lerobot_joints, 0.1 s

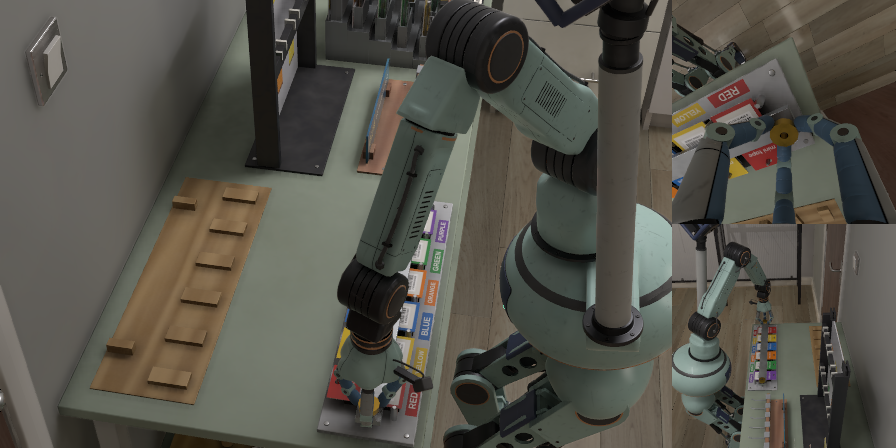R joints -54 30 114 -14 32 31, 239 369 857, 0 0 -100, 82 57 0, 27, tips 0 -22 146, 18 11 146, -18 11 146. Torso joints 255. Base. Camera 104 1310 2121, 14 -72 -68, -98 -19 0
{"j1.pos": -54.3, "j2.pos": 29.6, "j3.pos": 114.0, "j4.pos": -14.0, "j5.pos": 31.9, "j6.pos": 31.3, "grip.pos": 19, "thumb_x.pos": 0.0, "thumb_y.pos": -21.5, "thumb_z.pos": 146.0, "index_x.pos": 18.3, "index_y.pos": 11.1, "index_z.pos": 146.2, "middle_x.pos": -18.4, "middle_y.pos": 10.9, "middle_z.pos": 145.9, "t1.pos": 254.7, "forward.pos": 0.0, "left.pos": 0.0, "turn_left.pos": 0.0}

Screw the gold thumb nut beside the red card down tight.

{"j1.pos": -54.4, "j2.pos": 29.4, "j3.pos": 114.1, "j4.pos": -14.0, "j5.pos": 32.0, "j6.pos": 59.4, "grip.pos": 8, "thumb_x.pos": 0.0, "thumb_y.pos": -14.8, "thumb_z.pos": 143.1, "index_x.pos": 8.5, "index_y.pos": 5.3, "index_z.pos": 141.8, "middle_x.pos": -9.2, "middle_y.pos": 4.8, "middle_z.pos": 141.6, "t1.pos": 254.8, "forward.pos": 0.0, "left.pos": 0.2, "turn_left.pos": 0.0}
